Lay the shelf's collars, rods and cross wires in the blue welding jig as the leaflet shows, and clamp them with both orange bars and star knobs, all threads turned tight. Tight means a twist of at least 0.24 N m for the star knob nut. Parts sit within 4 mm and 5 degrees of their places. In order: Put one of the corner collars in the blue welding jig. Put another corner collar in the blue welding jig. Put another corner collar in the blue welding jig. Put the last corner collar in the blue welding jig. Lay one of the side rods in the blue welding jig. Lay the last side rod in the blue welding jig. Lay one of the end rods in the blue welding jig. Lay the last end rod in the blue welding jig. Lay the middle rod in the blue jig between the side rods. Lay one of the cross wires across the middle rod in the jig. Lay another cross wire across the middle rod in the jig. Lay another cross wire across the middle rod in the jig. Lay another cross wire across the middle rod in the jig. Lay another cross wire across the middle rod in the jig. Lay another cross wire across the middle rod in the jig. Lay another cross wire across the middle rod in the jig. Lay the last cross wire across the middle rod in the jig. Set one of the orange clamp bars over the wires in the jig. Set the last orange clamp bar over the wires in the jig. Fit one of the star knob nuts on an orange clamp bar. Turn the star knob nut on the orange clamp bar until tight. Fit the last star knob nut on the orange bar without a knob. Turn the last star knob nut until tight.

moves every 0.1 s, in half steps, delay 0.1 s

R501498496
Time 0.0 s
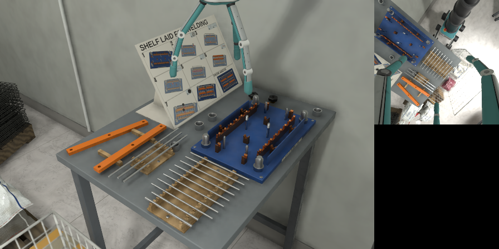C533 R513577419500600500450500414175t500404700i583548700m417548700e582480470

B495499500
B483495500
B467490500
B455486500
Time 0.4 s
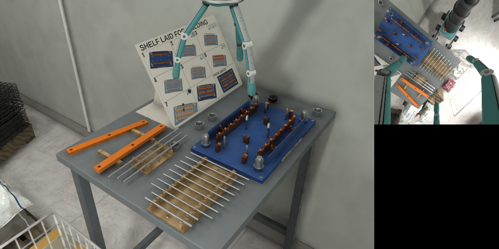C533 R518577416501600500449500414175t500404700i583548700m417548700e588480468

B451485500
B455486500
B465489500
B481495500
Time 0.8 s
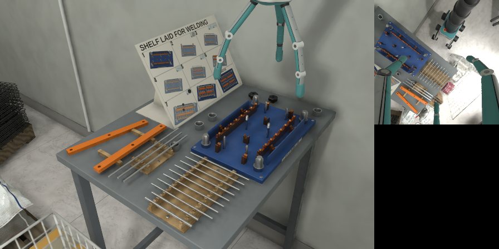C533 R539577413500600500449499414175t500404700i583548700m417548700e607480464

B495502504
B503510515
B505518530
B506526544
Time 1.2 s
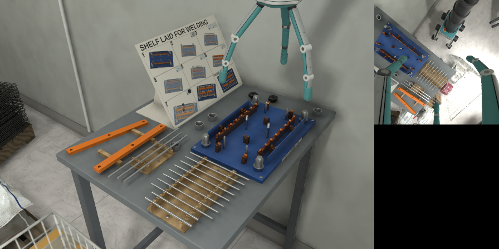C533 R535577406500600499453499412175t500404700i583548700m417548700e600480458

B507533555
B508538565
R499498496 B509542572
B509545577
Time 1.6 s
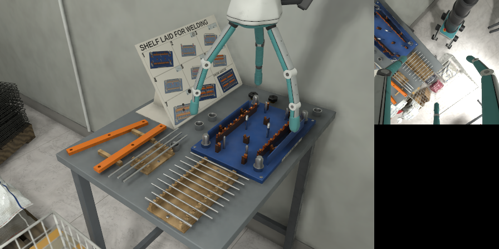C533 R518577374500600500470500405175t500404700i583548700m417548700e573480438

B509546578
B509544576
B508541572
B507537564
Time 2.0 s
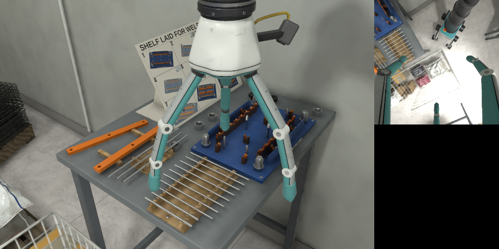C533 R505577333500600500491500400175t500404700i583548700m417548700e546480409

B506532554
B506524542
B504516528
B502508514
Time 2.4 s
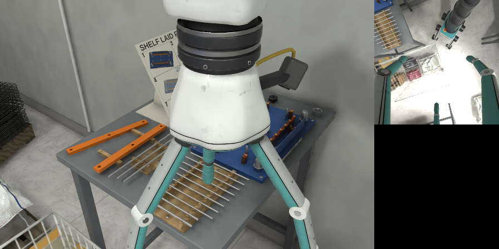C533 R502577308500600500504500400175t500404700i583548700m417548700e533480391

hold
hold
hold
hold
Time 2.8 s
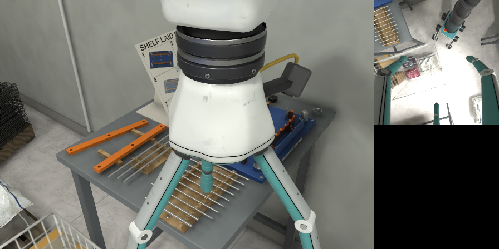C533 R503577309500600500505500400175t500404700i583548700m417548700e533480390

hold
hold
hold
R505498495500500500500
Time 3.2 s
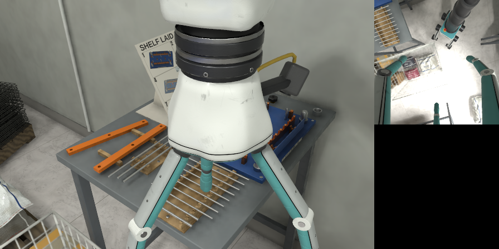C533 R503577308500600500505500400175t500404700i583548700m417548700e532480389

R508500492495498497500
R516502481490496492500e495512514
R523502471482492488500e492516519
R533502458476488486500e491520521
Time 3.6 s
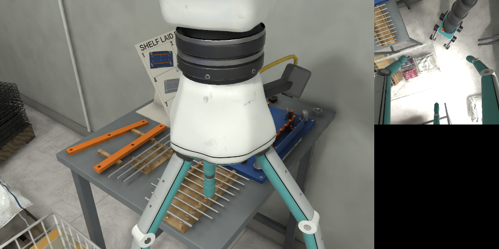C533 R505577306504600495507495400175t500404700i583548700m417548700e532481390

R540498446468486481500e487528530
R547494436459486478500e484536535
R547484428450486476500e484542541
R543474420443488478500e484550550
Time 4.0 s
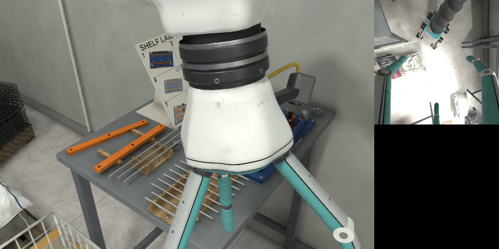C533 R512577294517595474513472405175t500404700i583548700m417548700e530486395

R536460416436492477500e483556554
R525446415430496479500e482564558
R506434420427502482500e485570562
R481428428426512486500e489576567
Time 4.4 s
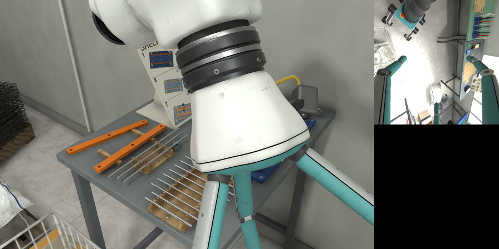C533 R518567278529576441511437423175t500404700i583548700m417548700e527495403

R454426442427522488500e493580570
R423432460430534492500e498584573
R396446484436544494500e503590576
R371472513448554497500e510596578
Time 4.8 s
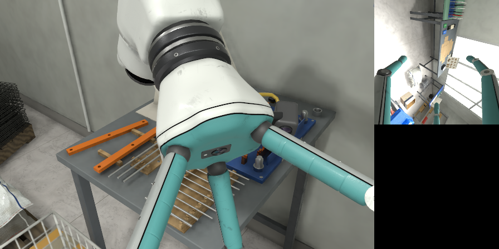C533 R506553268519544412497411455175t500404700i583548700m417548700e527507414

R354506542460562498500e519596580
R347548571476568496500e527594578
R354596598494570491500e535590578
R375644624513568486500
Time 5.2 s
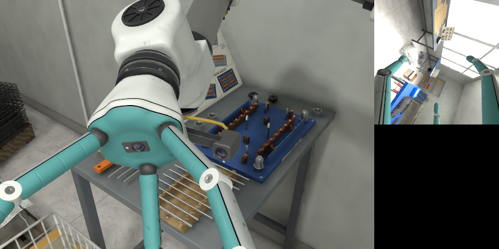C533 R477557278485527405482405476175t500404700i583548700m417548700e530522426

R411688643529560478500e548588574
R454714657540550471500e556586572
R498718660544540462500e558574565
R529698652540530454500e563562560
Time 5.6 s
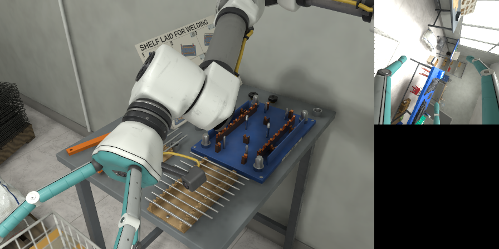C533 R464593305463548420459415468175t500404700i583548700m417548700e539537438

R544658637530526449500e558546549
R542614621517524446500e557536543
R537576608506526445500e558532541
R525552620501528448500e564526541
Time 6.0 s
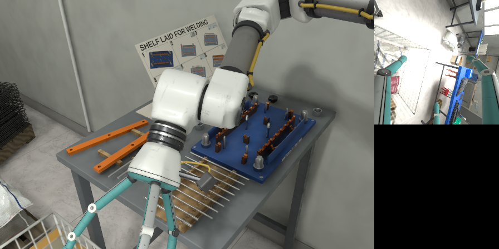C533 R471618329470567432430436467175t500404700i583548700m417548700e549545446

R510546671507532455500e583520549
R493548744522532465500e603516554
R487546807539530475500e613508553
R501538843551526482500e614494547
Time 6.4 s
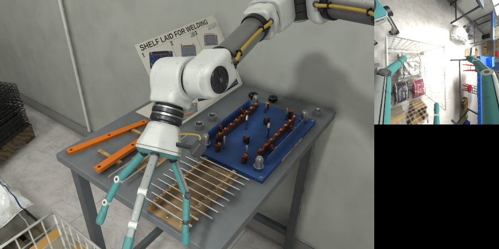C533 R472627367475579444413456478175t500404700i583548700m417548700e566548455

R524524851556524483500e607484538
R554508839553522482500
R581492816548522477500
R601478784543520476500
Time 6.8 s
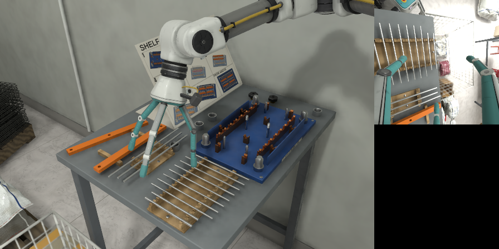C533 R480631427479594472406473479175t500404700i583548700m417548700e585544461

R610468748539518473500
R613462712533516475500
R608458676527514476500
R599458642522512480500
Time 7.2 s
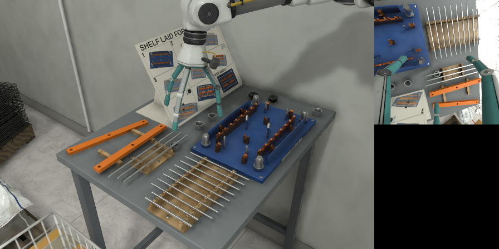C533 R500626468491599491402490485175t500404700i583548700m417548700e597541463

R582462609516510483500
R564470578511508487500
R544478549508506492500
R524486523
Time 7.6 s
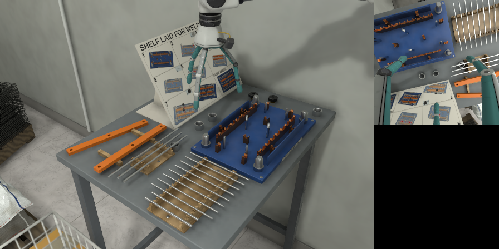C533 R512621484499600499400499490175t500404700i583548700m417548700e603539463

Re498490499
R504496499
hold
hold
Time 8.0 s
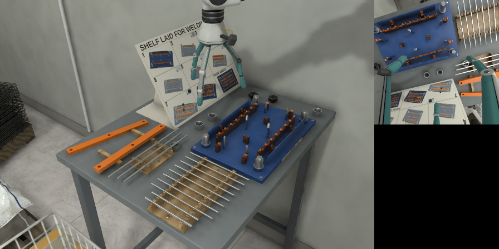C533 R514621485500600500400500491175t500404700i583548700m417548700e604537463

R503510512t500501500i499500500m501500500
R505526528t500507500i494497500m506497500
R510554553t500512500i490494500m510494500
R511574574t500511500i490494500m510494500
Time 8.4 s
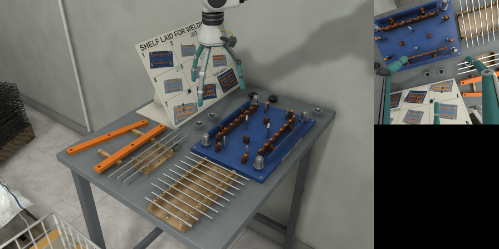C533 R514625489500600500400500491165t500411700i577545700m423545700e602538463

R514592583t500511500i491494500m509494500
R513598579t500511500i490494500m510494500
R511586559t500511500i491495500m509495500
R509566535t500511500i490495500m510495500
